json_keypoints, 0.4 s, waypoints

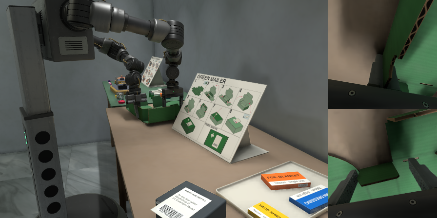R 547 -180 831, 1 0 -100, -99 17 -1, 90. L 381 -79 800, -4 -27 -96, 99 -17 1, 2. Base. Camera -248 -1273 1200, 54 80 -26, 83 -56 -2
{"right": {"points": [546.1, -179.6, 951.1, 601.4, -189.0, 831.6, 492.5, -170.7, 830.7]}, "left": {"points": [386.2, -46.0, 915.6, 392.5, -80.4, 800.3, 370.4, -76.7, 800.2]}, "base": [0.0, 0.0, 0.000]}

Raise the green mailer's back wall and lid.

{"right": {"points": [527.4, -175.7, 971.5, 575.5, -183.4, 851.1, 477.3, -167.5, 851.9]}, "left": {"points": [387.4, -45.2, 908.5, 392.0, -79.2, 793.1, 372.3, -75.9, 793.1]}, "base": [0.2, 0.0, -0.001]}
